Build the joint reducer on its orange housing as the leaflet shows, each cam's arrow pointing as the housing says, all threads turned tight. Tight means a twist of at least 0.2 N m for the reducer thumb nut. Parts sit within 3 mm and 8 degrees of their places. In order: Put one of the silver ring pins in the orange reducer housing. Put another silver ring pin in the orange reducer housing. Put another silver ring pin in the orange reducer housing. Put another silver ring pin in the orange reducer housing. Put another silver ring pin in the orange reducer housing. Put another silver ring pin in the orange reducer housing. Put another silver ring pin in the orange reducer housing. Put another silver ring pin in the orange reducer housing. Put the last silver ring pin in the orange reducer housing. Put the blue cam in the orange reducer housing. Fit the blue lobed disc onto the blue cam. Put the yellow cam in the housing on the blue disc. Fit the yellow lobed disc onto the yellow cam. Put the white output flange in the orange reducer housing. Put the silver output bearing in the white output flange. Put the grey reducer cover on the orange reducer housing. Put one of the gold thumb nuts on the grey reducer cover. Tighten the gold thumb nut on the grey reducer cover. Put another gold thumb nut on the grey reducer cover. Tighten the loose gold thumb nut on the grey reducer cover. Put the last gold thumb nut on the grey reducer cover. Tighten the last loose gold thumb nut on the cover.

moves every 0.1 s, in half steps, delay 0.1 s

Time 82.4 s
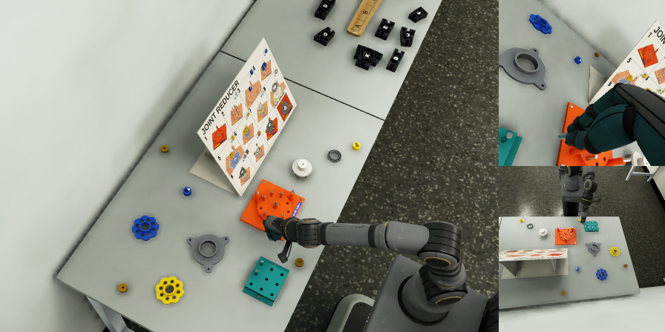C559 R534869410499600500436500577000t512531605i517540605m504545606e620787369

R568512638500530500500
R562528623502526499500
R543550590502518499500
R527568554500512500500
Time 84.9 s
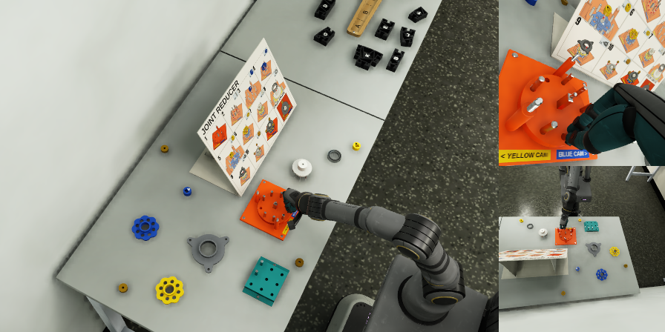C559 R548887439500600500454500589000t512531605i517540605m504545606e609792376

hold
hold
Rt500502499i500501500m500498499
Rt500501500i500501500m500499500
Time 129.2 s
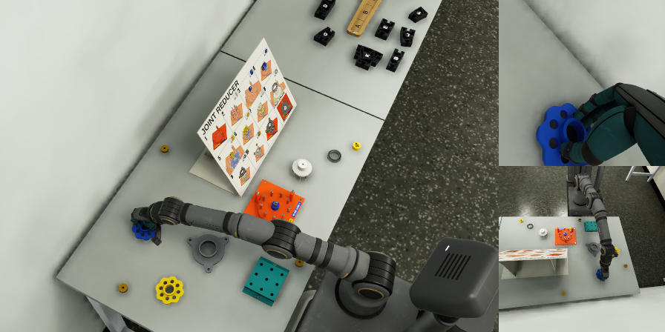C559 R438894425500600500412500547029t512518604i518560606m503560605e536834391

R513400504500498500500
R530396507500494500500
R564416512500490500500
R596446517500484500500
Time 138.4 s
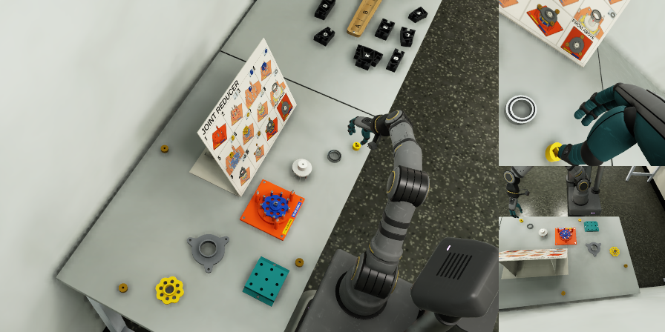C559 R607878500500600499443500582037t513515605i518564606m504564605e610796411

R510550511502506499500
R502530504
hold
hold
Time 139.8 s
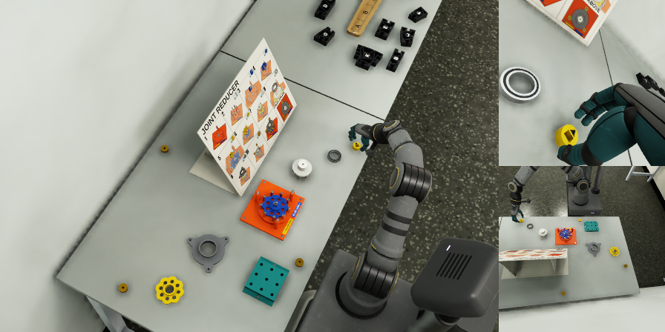C559 R609893503500600500447500585038t513514605i518565606m504564605e615804417

hold
hold
hold
hold
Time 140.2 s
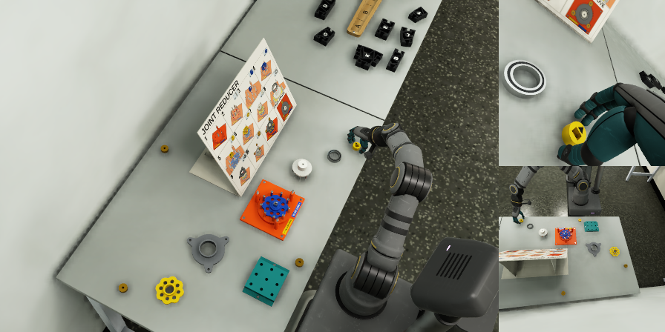C559 R609896503500600500447500585038t513514605i518565606m504564605e616805418

Rt500506500i500494500m500495500
hold
Ri500494500m500495500
Rt500505500i500493500m500495500
Rt500505500i500493500m500495500
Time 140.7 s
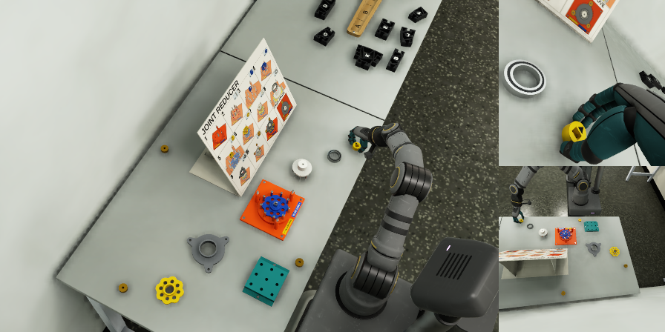C559 R609896503500600500447500585027t513519605i518558606m504559605e616805418

Rt500505500i500493500m500495500
Rt500500499i500498499m500495500
Rt500505499i499496499m500500499
Rt501510498i499494498m500499499
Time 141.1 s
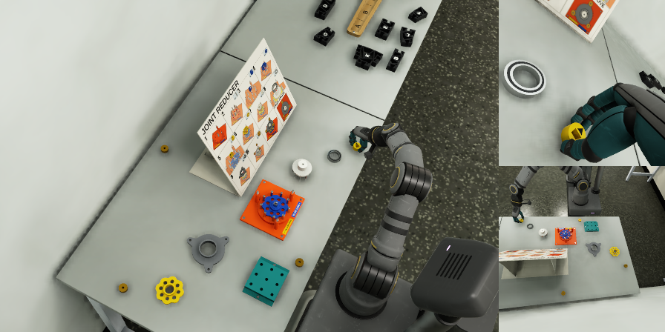C559 R609896503500600500447500585021t513520605i518554606m504555606e616805418

Rt501514497i499492498m500499499
Rm500497499
Ri500491498m500496499
R499490498i500491497
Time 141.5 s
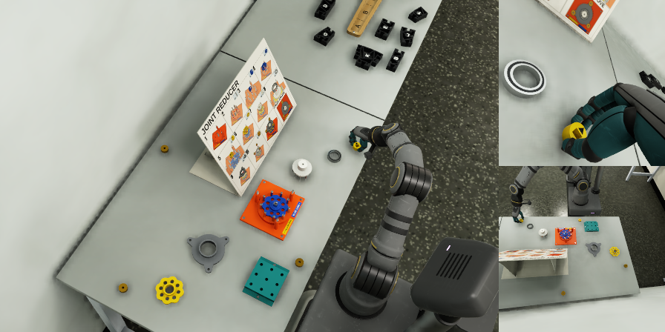C559 R609896503500600500447500585019t513522605i518554606m504556605e616805418

R499476498
R500454500
R498430501
R491410496500494500500
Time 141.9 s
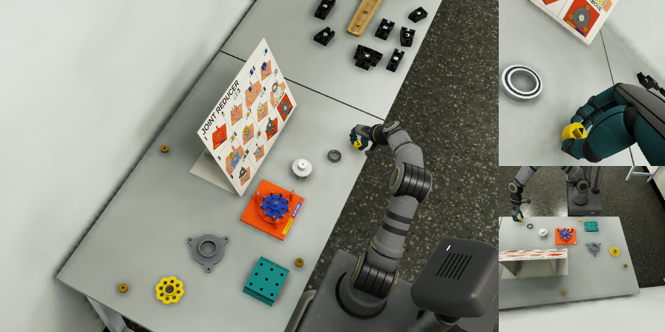C559 R609892503500600500447500585019t512522605i518553606m504555605e615804417

R479394486500482500500
R458406465500460500500
R432434440500434500500
R408468421500412500500
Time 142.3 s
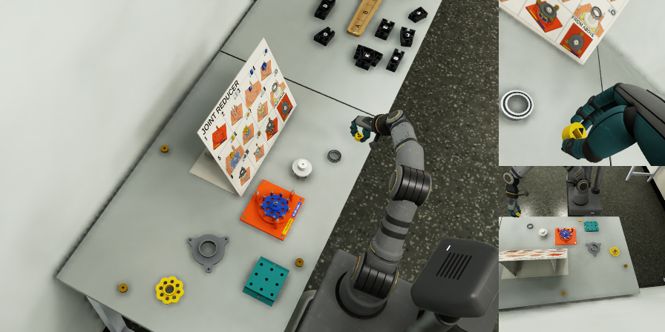C559 R606877500500600501437499578019t512522605i518553606m504555605e612798412

R394488410500398500500
R390496407498392501500
R390498406498390501500
R389500404498390501500
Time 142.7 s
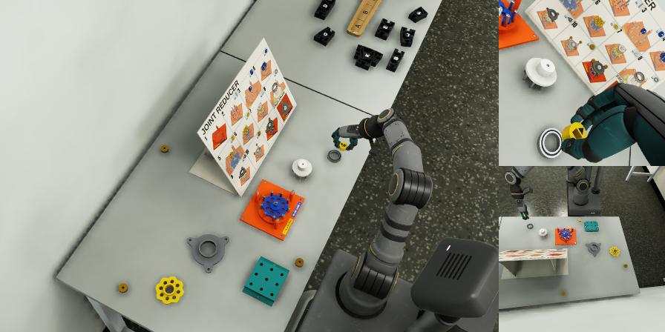C559 R590874487500600501406500535019t512522605i518553606m504555605e611795409

R389500404498390501500
R389500404498390501500
R389500404497390499500
R389502404497390499500
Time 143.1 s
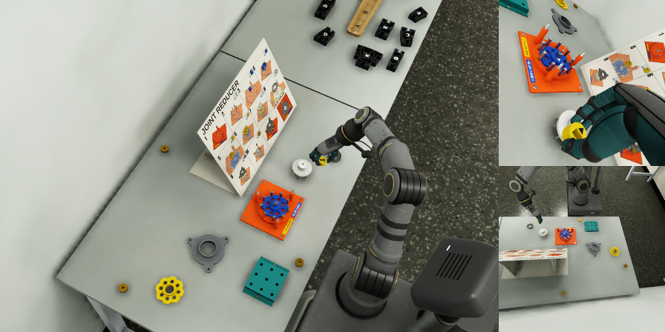C559 R573874472500600501403500477019t512522605i518553605m504555605e608795410

R389502404498390501500
R387500405498390501500
R390498406498392501500
R393502408500396500500
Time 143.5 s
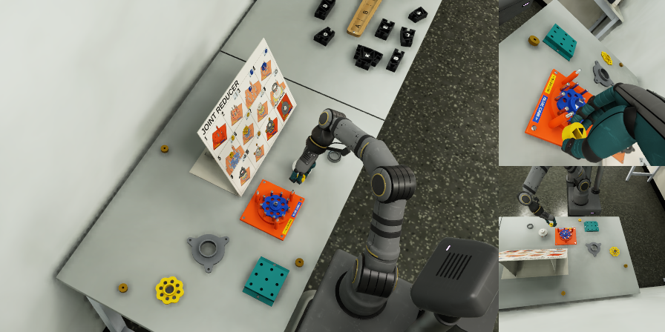C559 R555874457500600500432500426019t512522605i518553605m504555605e601797412

R401510415500404500500
R420522431500422500500
R445532454498448501500
R472532476500472500500
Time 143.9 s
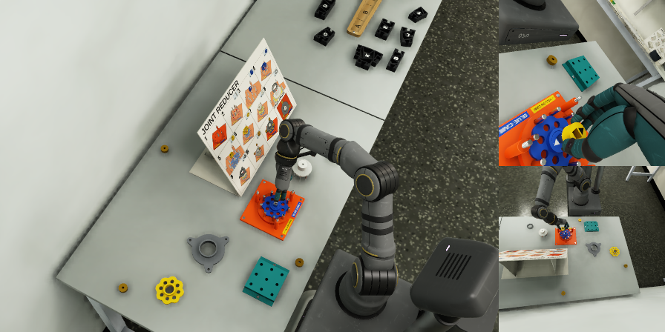C559 R541876444500600500476500403019t512522605i518553605m504555605e592799416

R488522490500488500500
hold
hold
Rt502512497i499492498
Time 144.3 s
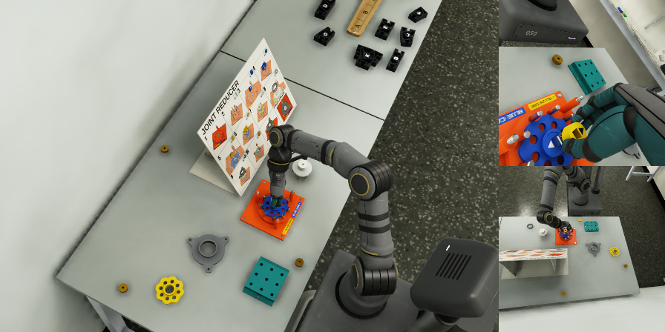C559 R538880442500600500485500401019t512522605i518553605m504555605e589802417

hold
R500502500
R500510500501502502500
R501518497500504504500
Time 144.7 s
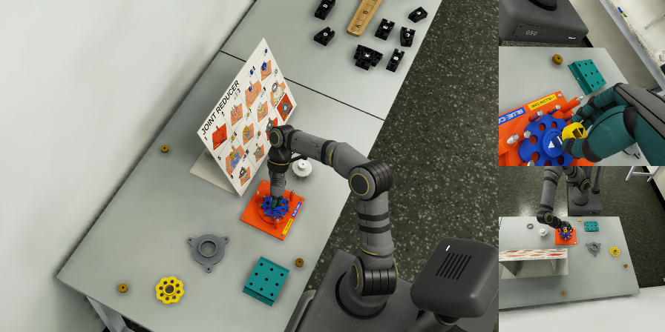C559 R538880442500600500485500401019t513522605i518553606m504555605e589802417

R501524497
R502524499
R500522500500502500500
R500518500
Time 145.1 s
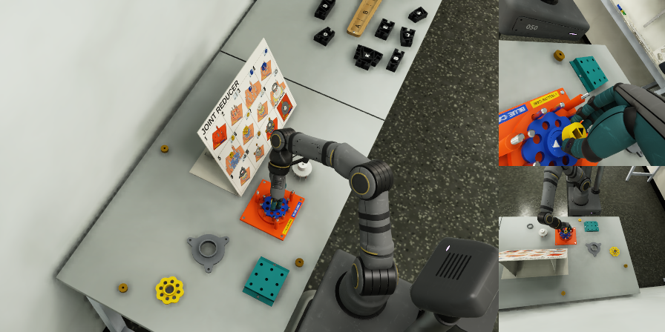C559 R538883442498600500483500401019t513522605i518553606m504555605e590802418

hold
hold
hold
hold
R498508501
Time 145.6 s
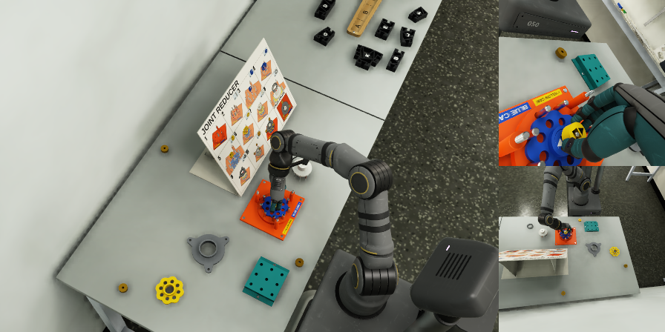C559 R538885442498600500482500402019t513522605i518553606m504555605e590803419

R498516501498498501500
R498516501
hold
hold
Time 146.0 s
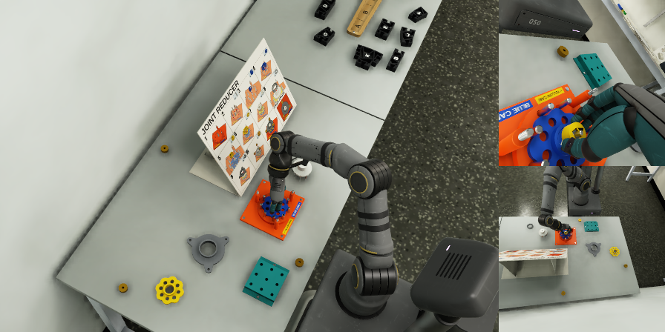C559 R538887442498600499483499401019t513522605i518553606m504555605e589804420

hold
R498502501t500506499i499496499m500498500
Rt500501500i500499500m500499500
Rt500499500i500501500m500501500
Rt500498500i500502500m500502500
Rt500498500i500502500m500503500
Rt500497500i500503500m500503500
R500500500t500496500i500507500m500503500
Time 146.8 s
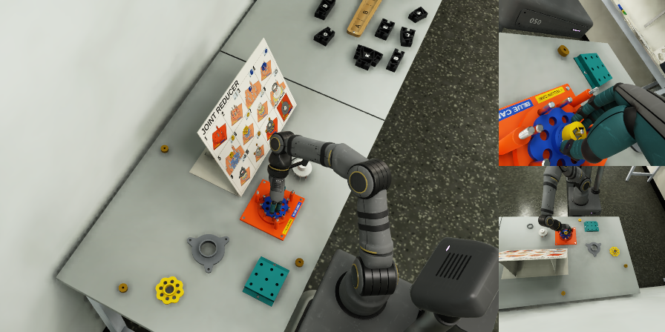C559 R538887442498600499483499401024t513520605i518556606m504557606e589804420

Rt500498500i500505500
Ri500503499
Rt500501499
hold
Ri499500500
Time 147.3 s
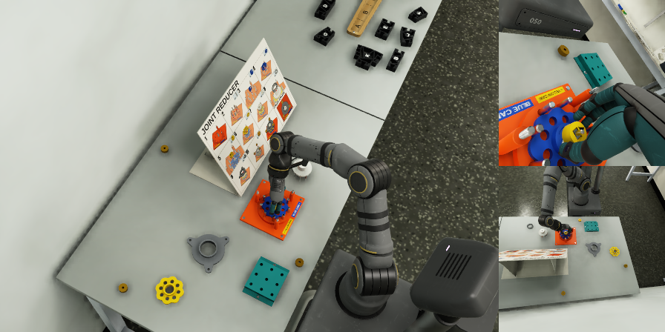C559 R538888442498600499483499401030t513518604i518561605m504560606e589804420

R500492500
R500478500
R500458500
R497438499
R481434485500508500500
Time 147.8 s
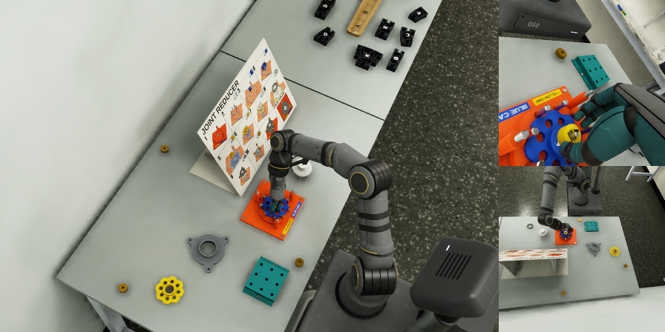C559 R538884442498600500483499401030t513518604i517561605m504560606e590803419

R450442458500518500500
R418462431499530498500
R396478414497538499500
R384490404497542499500
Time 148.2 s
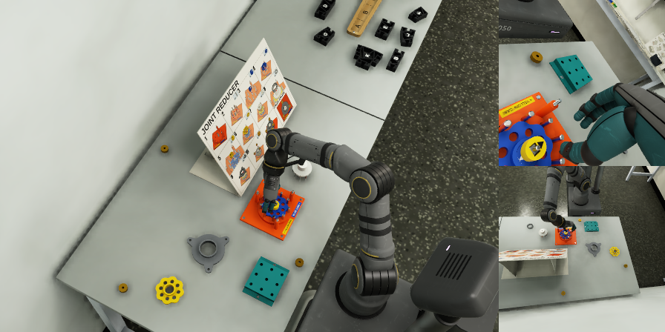C559 R531875435498600500474500404030t513518604i517561605m504560606e589799414

R382496400498544501500
R380500399500546500500
R379500398500546500500
R379500398500546500500
